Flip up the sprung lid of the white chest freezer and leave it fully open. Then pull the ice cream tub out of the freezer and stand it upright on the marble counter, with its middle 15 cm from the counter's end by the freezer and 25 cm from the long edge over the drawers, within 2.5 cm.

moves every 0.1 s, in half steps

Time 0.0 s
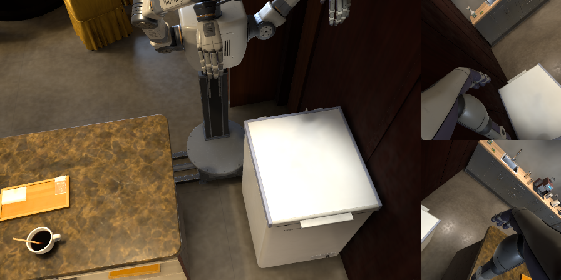C557 R493725471500600500516500401096t515488623i521606624m504606625r487607622l472604602e430723531 L592726529500600500484500599096t515512623i521394624m504394625r487393622l472396602e601734610

hold
B500500497
B500498490
B500496479
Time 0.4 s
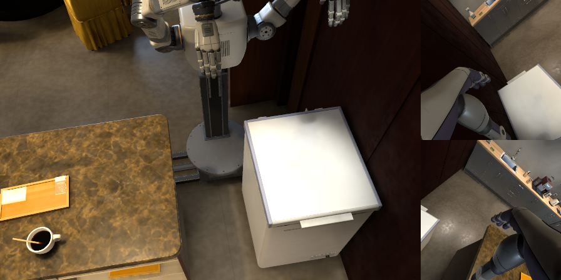C557 R492725472500600500515500401096t515488623i521606624m504606625r487607622l472604602e429723532 L591726527500600500485500599096t515512623i521394624m504394625r487393622l472396602e600734609

B500495468
B500493458
B500491450
B501490442
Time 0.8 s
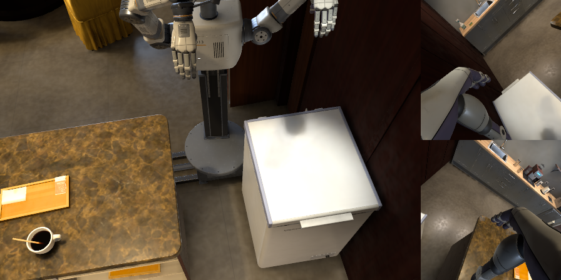C557 R470725471500600500501500400096t515488623i521606624m504606625r487607622l472604602e419723539 L577726513500600500498500600096t515512623i521394624m504394625r487393622l472396602e598734595

B502489434
B502487428
B503486423
B504486420
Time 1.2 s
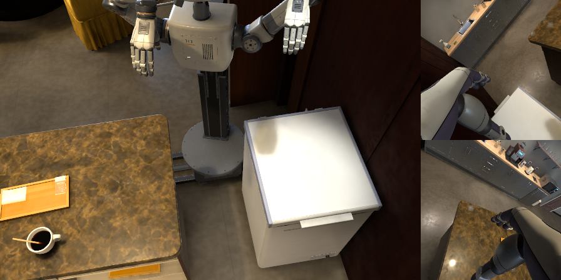C557 R438725476500600500480500402096t515488623i521606624m504606625r487607622l472604602e402723552 L550726494500600500520500598096t515512623i521394624m504394625r487393622l472396602e589734571

B505486418
B506486418
B506487418
B507487421
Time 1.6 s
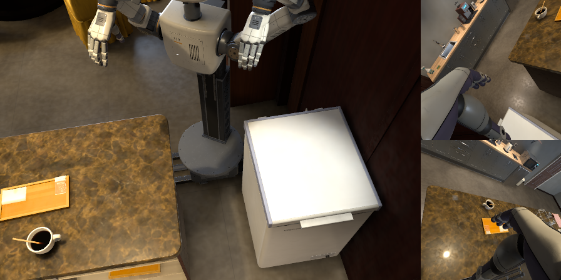C557 R402725488500600500457500410096t515488623i521606624m504606625r487607622l472604602e386723571 L516726479500600500543500590096t515512623i521394624m504394625r487393622l472396602e572734544

B507489425
B507490429
B507492437
B507493443
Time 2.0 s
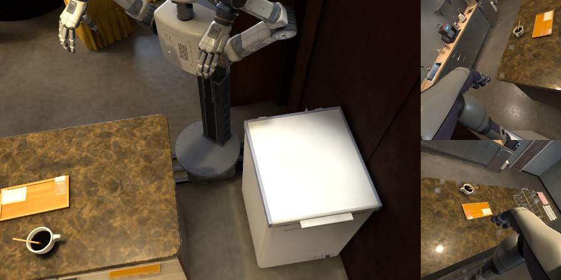C557 R376725504500600500440500420096t515488623i521606624m504606625r487607622l472604602e377723589 L486726472500600500560500580096t515512623i521394624m504394625r487393622l472396602e553734524

B506494452
B504495462
B503497472
B503498482
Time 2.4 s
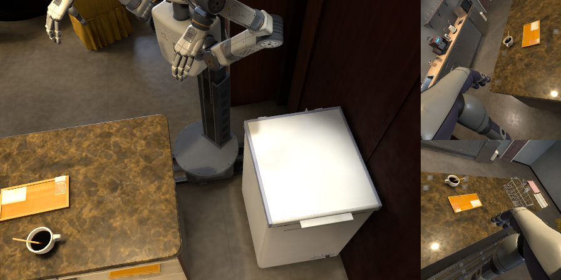C557 R364725513500600500432500427096t515488623i521606624m504606625r487607622l472604602e374723599 L470726470500600500568500573096t515512623i521394624m504394625r487393622l472396602e541734514

hold
hold
hold
hold
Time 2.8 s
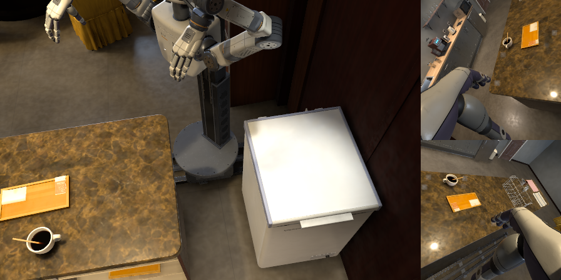C557 R364725513500600500431500427096t515488623i521606624m504606625r487607622l472604602e373723600 L470726469500600500569500573096t515512623i521394624m504394625r487393622l472396602e540734513

hold
hold
hold
hold
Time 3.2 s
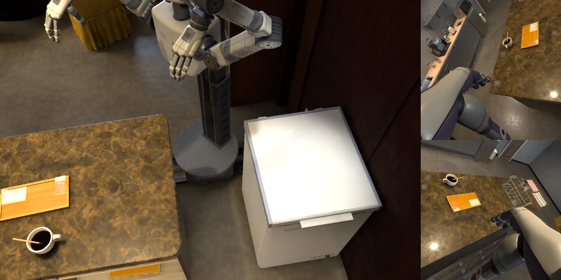C557 R364725514500600500431500427096t515488623i521606624m504606625r487607622l472604602e373723600 L469726470500600500569500573096t515512623i521394624m504394625r487393622l472396602e540734513

hold
hold
hold
L506500493500500504500
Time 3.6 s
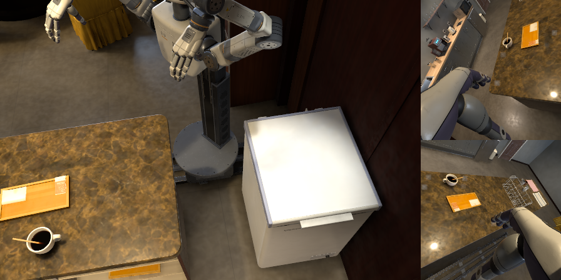C557 R364725514500600500431500427096t515488623i521606624m504606625r487607622l472604602e373723600 L469726470500600500569500573096t515512623i521394624m504394625r487393622l472396602e540734513

L511498483498498511500
L521498466496496523500
L532498454497496531500
L539498445495496536500
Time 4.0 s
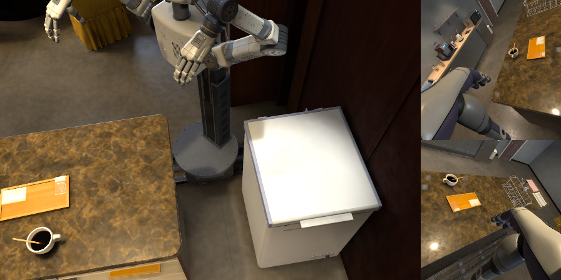C557 R364725514500600500431500427096t515488623i521606624m504606625r487607622l472604602e373723600 L474725462482598497566514574096t515512623i521394624m504394625r487393622l472396602e545741510

L540498442495496538500
L538498443495496538500
L535498446495494538500
L533500447493494539500
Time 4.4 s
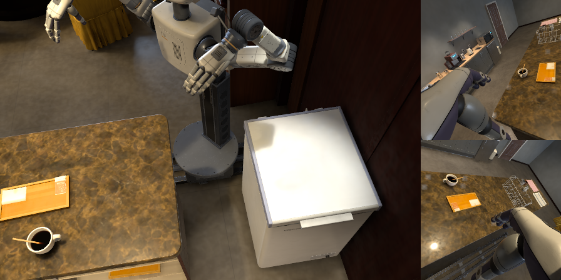C557 R364725514500600500431500427096t515488623i521606624m504606625r487607622l472604602e373723600 L481724450455589493556534576096t515512623i521394624m504394625r487393622l472396602e553754503

L535500446493494539500
L537500445495494538500
L535500446495494538500
L535502446495494538500
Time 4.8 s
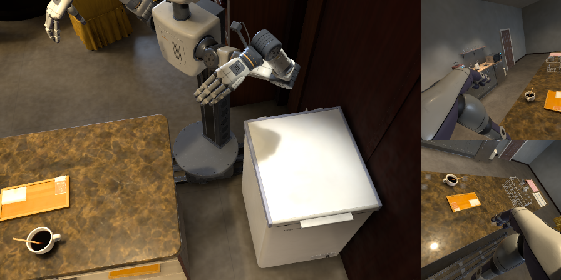C557 R364725514500600500431500427096t515488623i521606624m504606625r487607622l472604602e373723600 L487723438432572487540551576096t515512623i521394624m504394625r487393622l472396602e556770497

L533502447495494538500
L532502449495492538500
L532502449495492538500
L534504449495492538500
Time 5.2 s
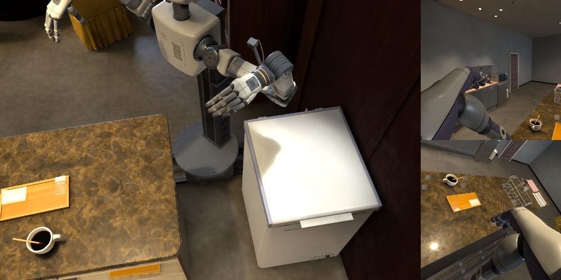C557 R364725514500600500431500427096t515488623i521606624m504606625r487607622l472604602e373723600 L494723427416550481520563575096t515512623i521394624m504394625r487393622l472396602e554787489

L535504450497492537500
L534506453497492537500
L534506455495492538500
L534510455495492538500
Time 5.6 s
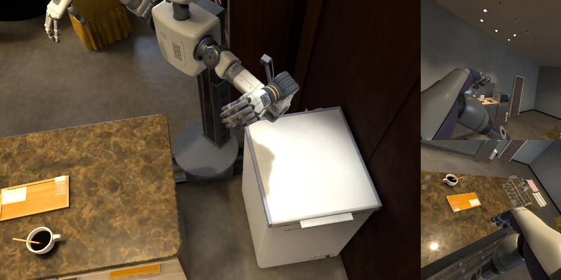C557 R364725514500600500431500427096t515488623i521606624m504606625r487607622l472604602e373723600 L500723418407528475500567574096t515512623i521394624m504394625r487393622l472396602e547802482

L535510457497492537500
L534512459497492537500
L534514461495490538500
L535518463495490538500
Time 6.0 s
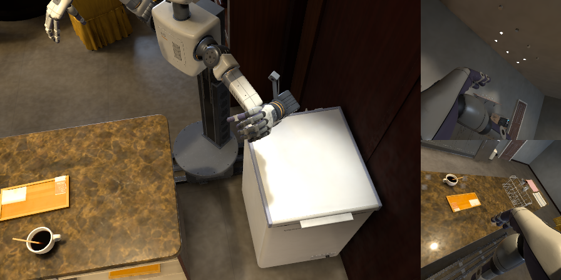C557 R364725514500600500431500427096t515488623i521606624m504606625r487607622l472604602e373723600 L509725408405497468474565571096t515512623i521394624m504394625r487393622l472396602e538815477

L536518465497490537500e463550493
L536520465497490537500e464546495
L537522469497490537500
L536524471497490537500
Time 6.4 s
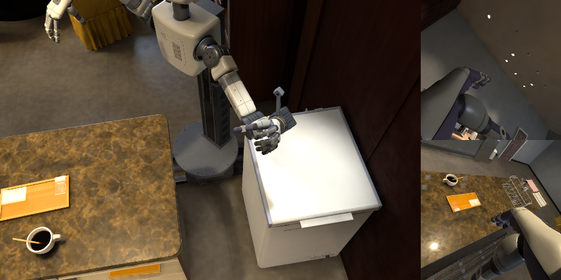C557 R364725514500600500431500427096t515488623i521606624m504606625r487607622l472604602e373723600 L517728401412471462452557567096t515512623i521394624m504394625r487393622l472396602e530825476

L536524471497490537500
L534526472497490537500
L535526474497490537500
L534528476496490540500
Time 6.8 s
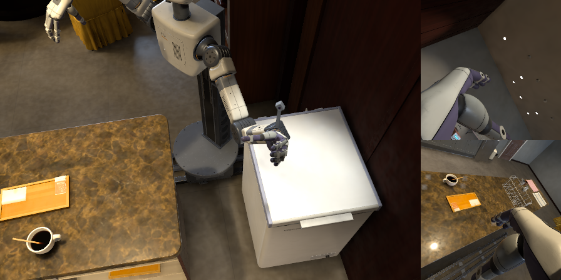C557 R364725514500600500431500427096t515488623i521606624m504606625r487607622l472604602e373723600 L525733395427447457434542562096t515512623i521394624m504394625r487393622l472396602e520833475

L535528478496490540500
L533530479497490537500
L533530479497490537500
L533532479497490537500
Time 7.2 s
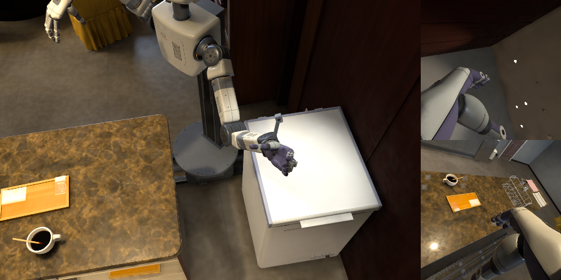C557 R364725514500600500431500427096t515488623i521606624m504606625r487607622l472604602e373723600 L532738391445430454421526556096t515512623i521394624m504394625r487393622l472396602e508837474

L532532482497490537500
L530530484497490537500
L528532485498490539500
L527532486498488539500
